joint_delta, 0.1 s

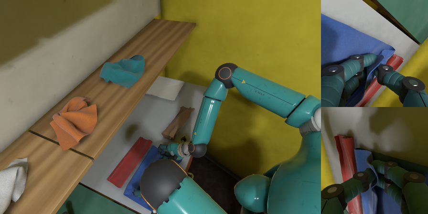R joints 100 41 -121 111 21 -61 -52, 533 -115 842, 74 4 -67, -67 -2 -74, 0, tips 0 -5 146, 12 4 147, -12 4 148. L joints 121 14 -146 109 -147 53 -168, 523 93 848, 75 6 -66, 54 53 66, 0, tips 0 2 145, 12 -5 147, -12 -8 148. Torso joints 482. Base. Camera 236 279 1659, 40 -58 -71, -86 -50 -7

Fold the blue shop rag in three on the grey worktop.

R497500500503492493504500t500515493i500489494m500487494 L499499499503498505503500t500486492i500511495m500515493
